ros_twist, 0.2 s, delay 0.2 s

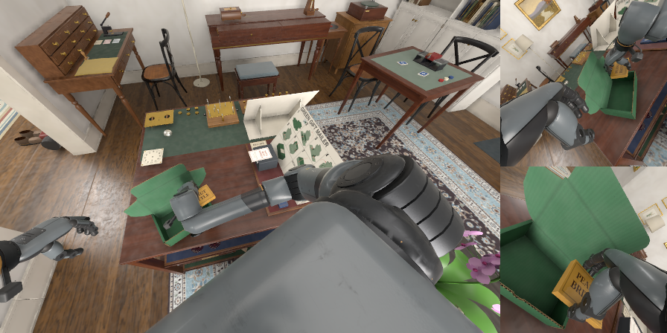R 491 -34 955, 0 -23 -97, 100 2 -1, 70, tips 17 5 124, 28 91 125, 6 92 125, -16 86 121. L 462 262 1125, 0 -1 -100, -71 70 -1, 31, tips 17 -23 123, 26 -71 124, 6 -71 125, -15 -71 121. Base. Head -36 55. Camera 110 -42 1632, 46 -34 -82, -59 -81 0

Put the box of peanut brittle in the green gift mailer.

right_twist: {linear: {x: 0.012, y: 0.156, z: -0.053}, angular: {x: 0.00, y: 0.00, z: 0.00}}
right_gripper: {position: 0.055}
right_thumb: {thumb_x: 0.000, thumb_y: 0.000, thumb_z: 0.000}
right_index: {index_x: 0.000, index_y: 0.000, index_z: 0.000}
right_middle: {middle_x: 0.000, middle_y: 0.000, middle_z: 0.000}
right_ring: {ring_x: 0.000, ring_y: 0.000, ring_z: 0.000}
left_twist: {linear: {x: 0.000, y: 0.000, z: 0.000}, angular: {x: 0.00, y: 0.00, z: 0.00}}
left_gripper: {position: 0.031}
left_thumb: {thumb_x: 0.000, thumb_y: 0.000, thumb_z: 0.000}
left_index: {index_x: 0.000, index_y: 0.000, index_z: 0.000}
left_middle: {middle_x: 0.000, middle_y: 0.000, middle_z: 0.000}
left_ring: {ring_x: 0.000, ring_y: 0.000, ring_z: 0.000}
cmd_vel: {linear: {x: 0.000, y: 0.000}, angular: {z: 0.00}}
head: {pan: 0.00, tilt: 0.00}
